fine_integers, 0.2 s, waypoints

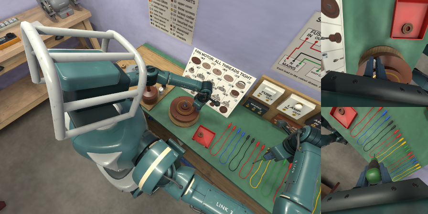R 401 -508 272, 0 0 -100, 89 -46 0, 29. L 496 -118 90, -1 0 -100, -100 7 1, 8. Base. Camera -10 -288 928, 36 37 -85, 67 -74 -3
40104,-50764,27183,-26783,-16375,29,2883,49633,-11819,9024,21455,-22908,-84,801,0,0,0

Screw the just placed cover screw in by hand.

40075,-50800,27163,-26710,-16512,107,37,49650,-11918,9123,9169,-30089,-42,527,-62,-27,-2
